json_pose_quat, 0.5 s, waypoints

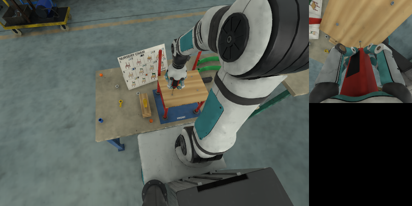R 437 -42 403, 1 -3 -100, -96 27 -2, 44, tips 0 -24 146, 24 -8 145, 19 27 145, -20 27 146, -27 -9 146. Base. Head -12 62. Camera 4 173 1033, 46 -10 -88, -21 -98 0
{"arm": {"position": [0.437, -0.042, 0.403], "rotation": [0.005, 0.606, -0.796, 0.017], "gripper": 0.044, "thumb": [0.000, -0.024, 0.146], "index": [0.024, -0.008, 0.145], "middle": [0.019, 0.027, 0.145], "ring": [-0.020, 0.027, 0.146], "little": [-0.027, -0.009, 0.146]}, "base": [0.000, 0.000, 0.000], "head": [-0.210, 1.082]}

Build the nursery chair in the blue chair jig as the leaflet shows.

{"arm": {"position": [0.437, -0.042, 0.406], "rotation": [0.005, 0.616, -0.788, 0.017], "gripper": 0.029, "thumb": [0.001, 0.002, 0.131], "index": [-0.009, -0.003, 0.124], "middle": [0.001, 0.002, 0.130], "ring": [-0.010, -0.004, 0.129], "little": [0.009, -0.001, 0.123]}, "head": [-0.208, 1.082]}
